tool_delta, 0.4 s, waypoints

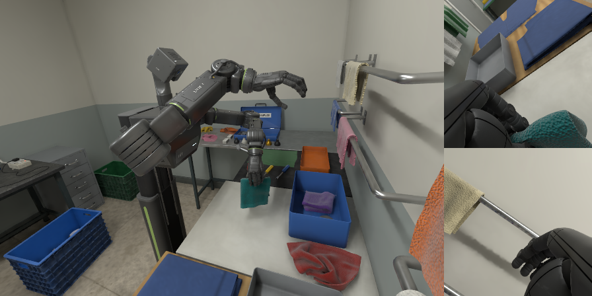R 185 104 568, 63 78 -7, 73 -61 -30, 44, tips 13 11 104, 18 68 105, 3 67 105, -10 68 102, -23 70 92. L 87 478 751, 0 100 -2, 18 2 98, 5, tips 12 -25 105, 20 -42 105, 2 -43 106, -11 -39 102, -23 -40 92. Base. Camera 1447, -4 38 93, 100 9 0

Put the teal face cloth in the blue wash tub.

R500500500500500500501t500500500i500500500m500499500r500500500l500500500 L434550415498500440495t502476491i496513494m501507497r500501500l500500500 B500500500
